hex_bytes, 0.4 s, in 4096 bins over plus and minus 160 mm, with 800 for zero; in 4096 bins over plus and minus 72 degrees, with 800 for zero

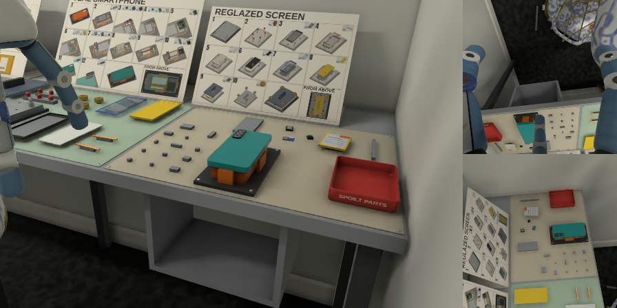R -208 141 315, 0 100 0, -51 0 86, 142, tips 0 -82 147, 71 41 147, -71 41 147. Base. Camera 324, 1 42 91, 100 -3 0

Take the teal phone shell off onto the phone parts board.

7958367E98137FB7F2000800800800800800800800800800800800800
